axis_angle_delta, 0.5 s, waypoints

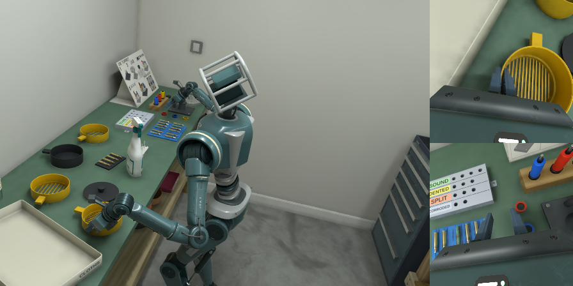R 588 -540 101, 66 9 -74, 15 -99 1, 37. L 304 549 32, 63 5 -78, 8 -100 0, 5. Base. Camera -386 1385 988, 27 -85 -46, -91 -38 15

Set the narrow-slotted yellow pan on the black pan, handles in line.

right position: 0.1 -0.1 0.0
left position: 0.5 -0.5 3.3; rotation: 0.03 0.08 1.00 1.1; gripper: 0.0
base: 0.0 0.0 0.0
